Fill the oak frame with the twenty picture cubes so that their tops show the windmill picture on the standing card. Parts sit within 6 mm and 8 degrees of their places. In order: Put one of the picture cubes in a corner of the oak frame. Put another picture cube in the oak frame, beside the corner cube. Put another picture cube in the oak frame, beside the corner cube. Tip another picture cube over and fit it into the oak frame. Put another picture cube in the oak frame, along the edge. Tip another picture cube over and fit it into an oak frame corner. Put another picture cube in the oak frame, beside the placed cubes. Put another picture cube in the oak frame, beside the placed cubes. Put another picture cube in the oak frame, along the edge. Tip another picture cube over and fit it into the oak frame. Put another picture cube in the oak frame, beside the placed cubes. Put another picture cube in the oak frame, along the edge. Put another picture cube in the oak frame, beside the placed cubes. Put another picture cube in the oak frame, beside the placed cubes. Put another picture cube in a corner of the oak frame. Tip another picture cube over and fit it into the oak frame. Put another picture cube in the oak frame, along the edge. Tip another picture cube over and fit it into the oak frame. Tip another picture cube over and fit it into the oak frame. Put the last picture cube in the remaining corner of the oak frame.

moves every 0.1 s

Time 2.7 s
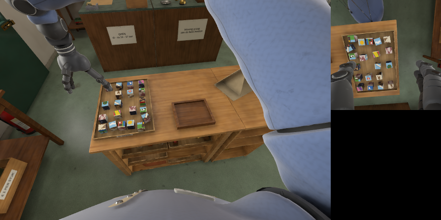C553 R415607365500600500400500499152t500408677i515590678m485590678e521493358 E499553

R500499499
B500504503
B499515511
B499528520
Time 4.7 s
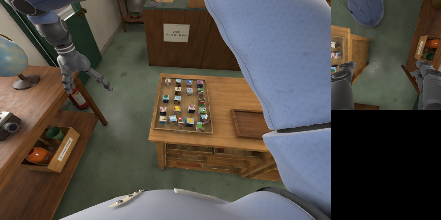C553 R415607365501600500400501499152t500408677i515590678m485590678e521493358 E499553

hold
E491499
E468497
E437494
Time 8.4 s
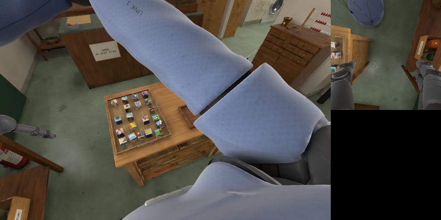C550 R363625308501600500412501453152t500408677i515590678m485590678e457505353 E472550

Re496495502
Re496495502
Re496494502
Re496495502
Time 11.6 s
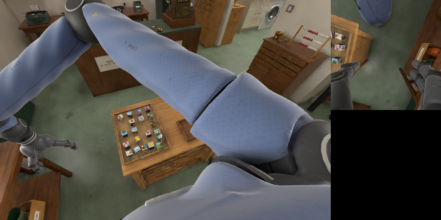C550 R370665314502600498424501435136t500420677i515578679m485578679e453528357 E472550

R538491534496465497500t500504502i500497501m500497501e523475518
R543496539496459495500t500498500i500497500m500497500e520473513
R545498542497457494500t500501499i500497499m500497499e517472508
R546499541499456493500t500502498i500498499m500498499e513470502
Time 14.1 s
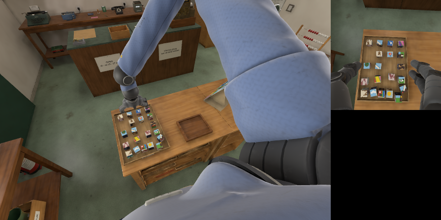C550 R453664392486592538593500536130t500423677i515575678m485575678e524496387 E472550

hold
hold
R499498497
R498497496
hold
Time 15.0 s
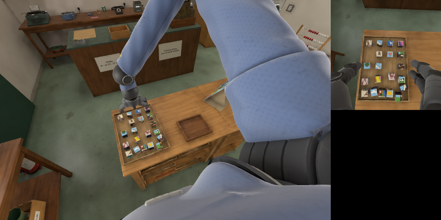C550 R454663392487592538594500533130t500423677i515575678m485575678e526496388 E472550

R514476511497518499500e538515512
R520466518496527499500e546518513
R526460525494536500500e550521512
R530461529493541500500e541510506
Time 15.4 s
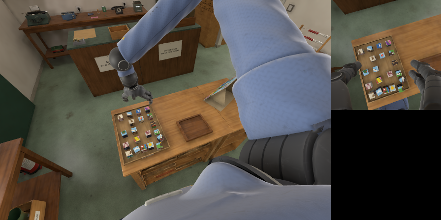C550 R462649400501594534600501494130t500423677i515575678m485575678e545503393 E472550

R532470531493543501500e529501501
R532480530493544501500e526503501
R533489531494545503500e526505501
R534496531495545504500e528508501
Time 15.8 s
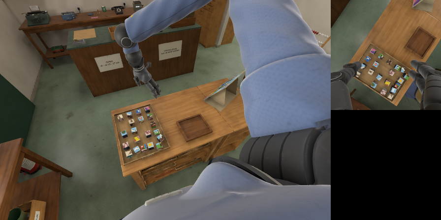C550 R478641414515597517574501433130t500423677i515575678m485575678e559503393 E472550

R535498531495544505500e533513501
R536499531496543506500e538518501
R535498531498543507500e542518499
R535498530500543507500
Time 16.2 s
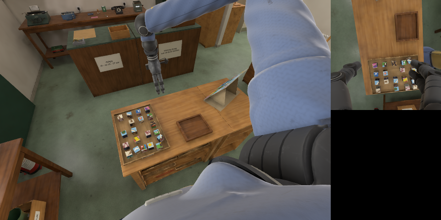C550 R491641426513599503522500403130t500423677i515575678m485575678e577509392 E472550

R535498529501543507500
R534498529502543507500
R534498529503543506500e540518492
R535498529504544506500e539515490
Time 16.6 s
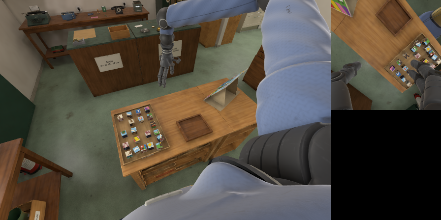C550 R508640442501600499449500414130t500423677i515575678m485575678e596517389 E472550

R534498528505544505500e536517490
R535499528506543504500e532516490
R534499528507543503500e526513491
R533498529508543502500e519510493
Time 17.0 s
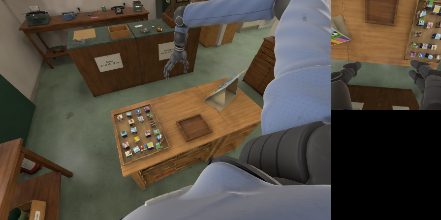C550 R524641455496600509406500466130t500423677i515575678m485575678e610523385 E472550

R533498529508544501500e510510497
R532498528508543499500e501509501
R533498528508544498500e494507504
R532498528508544497500e485505508
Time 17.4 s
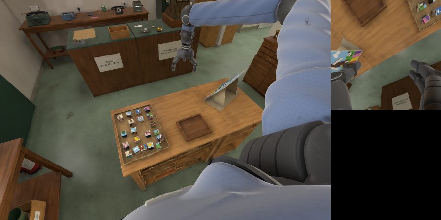C550 R539640469507598519406500533130t500423677i515575678m485575678e613526384 E472550

R532498530507544495500e475505512
R531498530506543494500e463505517
R531499529505543493500e454506519
R530499529504542492500e440503521
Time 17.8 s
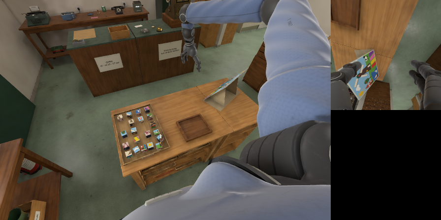C550 R555641483526595516448500585130t500423677i515575678m485575678e599528390 E472550

R526498525503537493500e434499520
R521496521502530493500e435507517
R515495514501520495500e448513513
R507496507501511497500e465513508
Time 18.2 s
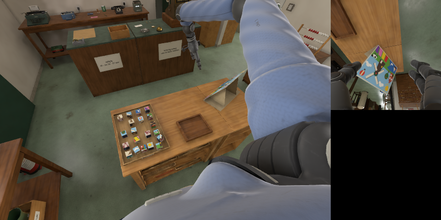C550 R566641493539592502492501600130t500423677i515575678m485575678e577528396 E472550

R503497501501505498500e477509505
R502498498501502498500
hold
R498498498
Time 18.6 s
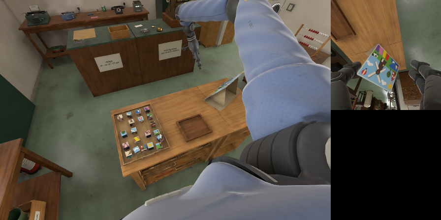C550 R567640494541591501498500600130t500423677i515575678m485575678e573528397 E472550

hold
R499498498500500500500
R499498498t500505500i500497500m500497500
R496498495t500513500i500489500m500489500
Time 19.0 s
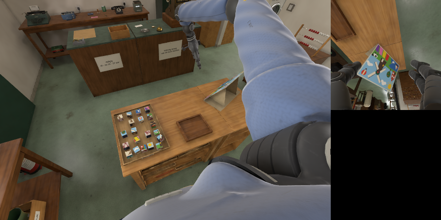C550 R566641494541591501498500600129t500424677i515575678m485575678e573529397 E472550

R490499492500499501500i500489500m500489500
R482502489500498503500i500489500m500489500
R473506484500497503500t500504500i500489500m500489500
R464511480500496504500t500503500i500489500m500489500
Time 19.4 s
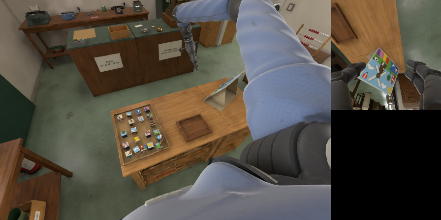C550 R558642490538592502495500600103t500436677i515562678m485562678e575528396 E472550

R458515478499495505500t500505500i500489500m500488500
R455520476499495506500t500507500i500488499m500488499e496510502
R454524475499495506500t500509500i500488494m500488494e494510502
R455528475499495506500t500509500i500488490m500488489
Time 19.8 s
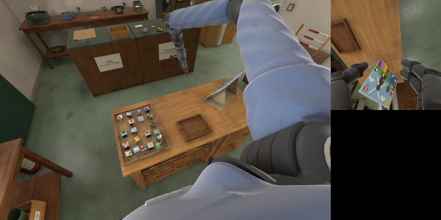C550 R542650482532595504488500599086t500441677i515549678m485549678e576530396 E472550

R454533475499495506500t500509500i500487483m500487483
R455537476499495506500t500511493i500490487m500490487
R455542477499495506500t500512489i500497493m500497493e485525504
R454546476499495506500t500512485i500498498m500498498e482528504
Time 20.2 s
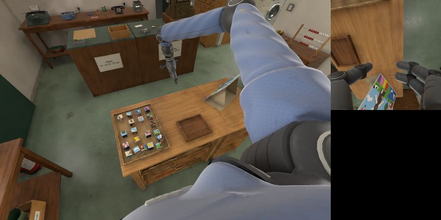C550 R519669470523597505479500598055t500456671i515533661m485533661e571538398 E472550

R454548475499495506500t500511490i500499499m500498499e480531504
R455548476499495506500t500509500i500495498m500494498e479533502
R455546477499495506500t500498501i500499500m500499500e476533502
R455544476499495506500t500499496m500501500e477533500
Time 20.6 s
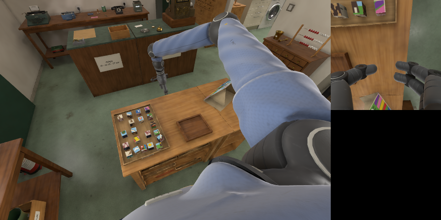C550 R499691460515599504472501596041t500467664i515531660m485530659e562551399 E472550

R454540476499495506500t500499495i500501500m500502500e476532499
R455535476499495506500t500504498i500496499m500497499e474528499
R456530477499495506500t500499500i500501500m500501500e476526498
R456525477499495506500t500501499i500499499m500499500e477525497
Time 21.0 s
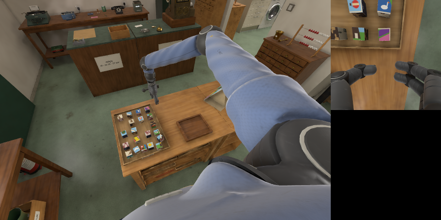C550 R479708450507600502465500594041t500467660i515530660m485530659e551562399 E472550

R459522479499496506500t500499499i500503501m500502501e477522497
R467517483499496505500t500500499
R475513486499497503500
R486508492499499502500m500501500
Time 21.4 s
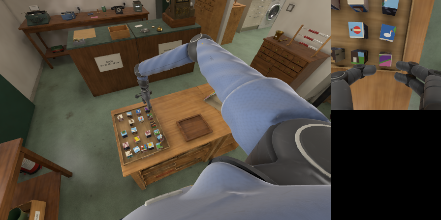C550 R464717442502600500459500591044t500466659i515532660m485532660e543569398 E472550

R493503496
R498500498
R499499498
hold
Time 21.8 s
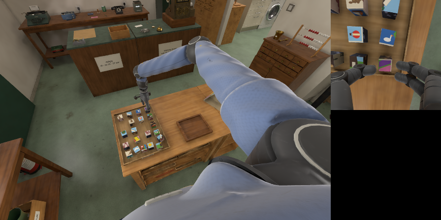C550 R462718441500600500459500591044t500466659i515533660m485532660e542570397 E472550

hold
hold
R501509498500499500500
R502518497
R502516497500499500500
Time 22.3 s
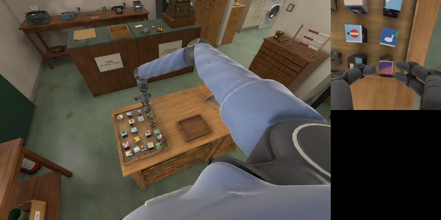C550 R462723441500600499458501591044t500466659i515533660m485532660e541574397 E472550

R500507499
hold
hold
R500498499
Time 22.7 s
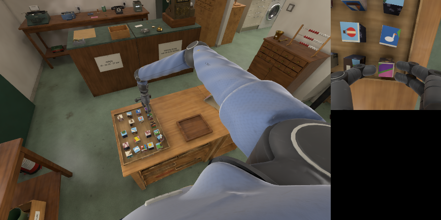C550 R462725441500600499458501591044t500466659i515533660m485532660e541575396 E472550

hold
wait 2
Rt500510500i500491500m500492500
Rt500502500i500499500m500499500
Rt500504499i500497499m500498500
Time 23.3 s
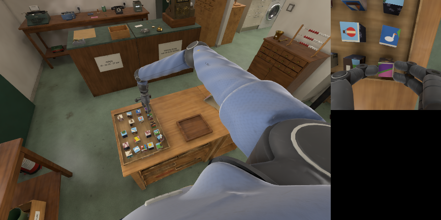C550 R462725441500600499458500591036t500471659i515529661m485529660e541575396 E472550

Rt500503500i500494500m500495500
Rt500503500i500495500m500495500
Rt500503500i500495500m500495500
Rt500500499i500499499m500500499
Rt500502498i500498498m500499499
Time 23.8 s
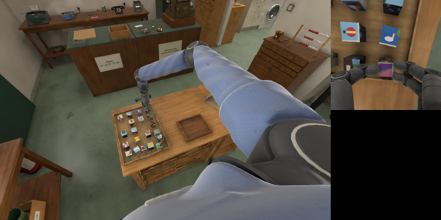C550 R462725441500600500458500591033t500471659i515526660m485526660e541575396 E472550

hold
Rt500504499i500497499m500498500
R500496498
R500491499
R500483499t500504498m500497499e502491501
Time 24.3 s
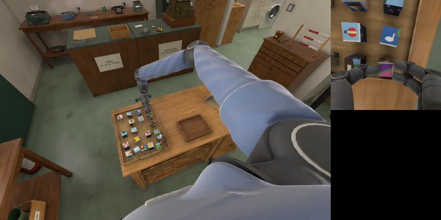C550 R462723441500600500458500591032t500472659i515526660m485526660e541574396 E472550

R502473498i500496499e505484503
R507468495e512481504
R515469490t500505497i500495498m500496498e521482504
R526476486500501500500e531486503
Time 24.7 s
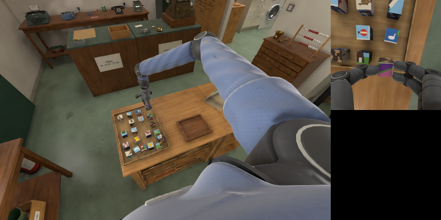C550 R466711439500600500458500591032t500472659i515526660m485526660e549565398 E472550

R536486482t500506497i500494498m500495498e538490501
R545493478e544494499
R550498474499501500500e550497496
R552499473e552499493
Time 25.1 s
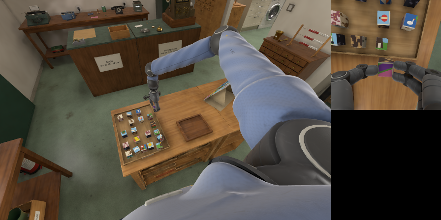C550 R485708430500600501459499591032t500472659i515526660m485526660e570560398 E472550

R554499472e552497491
R554498473499501500500e551495489
R554499473
R554498473500501499500
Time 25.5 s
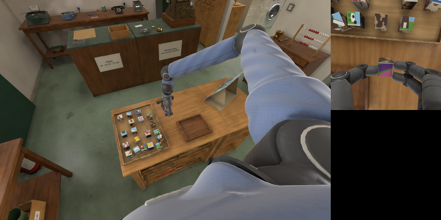C550 R509707419499600500460499592032t500472659i515526660m485526660e595558393 E472550

R554500472500501499500e548499482
R548499475499501500500e543496482
R540499479499501500500
R531500484
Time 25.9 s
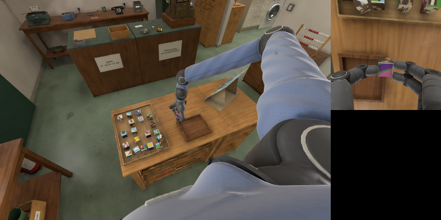C550 R530708408499600501462499592032t500472659i515526660m485526660e615557385 E472550

R521502489
R511502493
hold
R500499499
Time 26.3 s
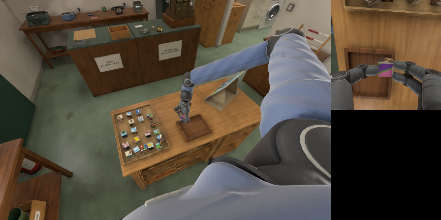C550 R536709405500600500462500592032t500472659i515526660m485526660e620557382 E472550

R500499499
hold
hold
hold
R500503497
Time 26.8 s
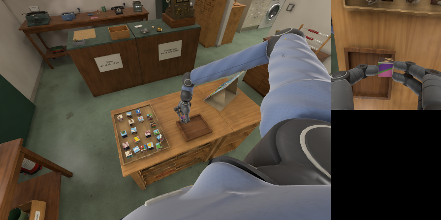C550 R536710405500600500462500592032t500472659i515526660m485526660e620557382 E472550

R501509495501501500500
R501514496
R500516498
R500515498e493508503
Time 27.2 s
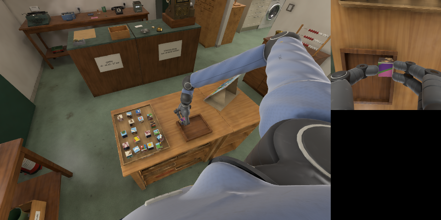C550 R537716405500600501463499593032t500472659i515526660m485526660e619561382 E472550

R499513499e493507503
R498510500e494508502
R498508499e495505502
R497504499e495504502
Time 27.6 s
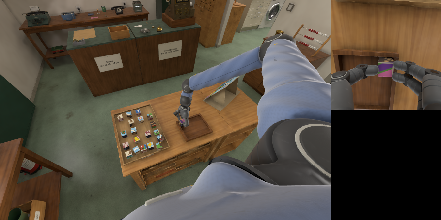C550 R536721405500600500463500593032t500472659i515526660m485526660e616563383 E472550

R497500500
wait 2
Rt500505498i500495498m500496499
Rt500502499i500498499m500499499
Rt500499500i500501500m500501500
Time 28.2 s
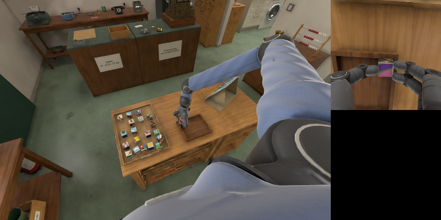C550 R536722405500600501463499593032t500472659i515526660m485526660e615563384 E472550

Rt500498500i500502500m500502500
Rt500496500i500504500m500504500
Rt500494500i500506500m500506500
Rt500496500
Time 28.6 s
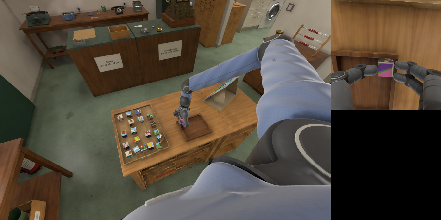C550 R536722405500600501463499593041t500467659i515531660m485531660e615563384 E472550

Rm500503500
hold
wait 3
R499497499
R499493499
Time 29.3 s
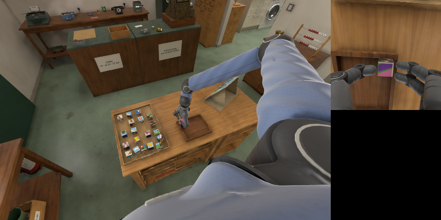C550 R535721405500600501463499593044t500466659i515533660m485533660e615563384 E472550

R500489498
R499482498500499500500
R497476497500497500500
R490479494500491500500
